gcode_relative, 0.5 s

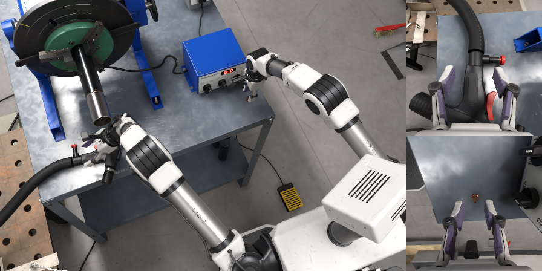R 660 -49 55, 0 3 -100, 100 0 0, 34. L 628 591 63, 7 75 -65, 100 -10 0, 64. Camera 15 404 1386, 37 -15 -92, -35 -94 1

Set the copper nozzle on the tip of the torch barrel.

T1 G91 G1 X0.4 Y-0.2 Z-12.6
T2 G91 G1 X2.2 Y0.2 Z-13.2 A-1.9 B0.1 C0.0 S64.0
